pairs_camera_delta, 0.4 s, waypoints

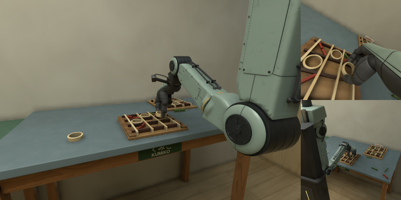R 54 57 743, -10 96 26, -15 -27 95, 48, tips 20 21 148, 31 88 150, 8 89 150, -13 51 71. Base. Camera 278, 0 -98 -22

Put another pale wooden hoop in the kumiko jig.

position x=+1 y=+5 z=+1 rotation rx=+0.1 ry=+0.3 rz=-1.4 grip=-15 thumb thumb_x=+0 thumb_y=+5 thumb_z=-1 index index_x=+0 index_y=-2 index_z=+0 middle middle_x=+0 middle_y=-3 middle_z=-1 ring ring_x=+0 ring_y=+0 ring_z=+0 | base forward=+0 left=+0 turn_left=+0.0
